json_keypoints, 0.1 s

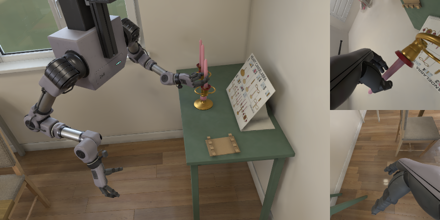R 242 -297 70, 36 55 -75, 26 -84 -48, 96, tips 15 -12 123, 26 105 124, 5 106 125, -16 106 122, -40 102 103. L 407 355 292, 74 62 27, -65 76 2, 33, tips 15 -23 124, 23 -71 126, 5 -70 125, -11 -40 65, -27 -37 59. Base. Camera 860 -766 1033, -43 65 -62, 87 48 -10
{"right": {"points": [198.8, -362.9, 160.7, 226.8, -248.6, 98.2, 256.9, -345.5, 42.0], "thumb": [15.0, -12.1, 123.1], "index": [25.9, 105.5, 124.4], "middle": [5.0, 106.4, 125.3], "ring": [-16.1, 106.2, 121.7], "little": [-39.7, 102.0, 103.2]}, "left": {"points": [318.3, 280.4, 259.3, 389.8, 374.7, 292.1, 423.9, 334.5, 291.0], "thumb": [15.3, -22.8, 124.3], "index": [22.6, -70.5, 125.7], "middle": [5.0, -70.5, 125.4], "ring": [-11.3, -39.7, 65.4], "little": [-27.0, -37.4, 59.4]}, "base": [0.0, 0.0, 0.000]}

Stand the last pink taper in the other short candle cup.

{"right": {"points": [199.0, -362.7, 160.7, 227.0, -248.4, 98.2, 257.1, -345.3, 42.0], "thumb": [15.0, -12.0, 123.1], "index": [25.9, 105.4, 124.4], "ring": [-16.1, 106.2, 121.8]}, "left": {"points": [314.9, 277.5, 259.3, 386.4, 371.9, 292.0, 420.6, 331.5, 290.9], "thumb": [15.3, -22.1, 124.3], "index": [22.7, -69.7, 125.7], "middle": [5.0, -69.7, 125.3], "ring": [-11.4, -39.8, 65.5], "little": [-27.0, -37.3, 59.5]}}
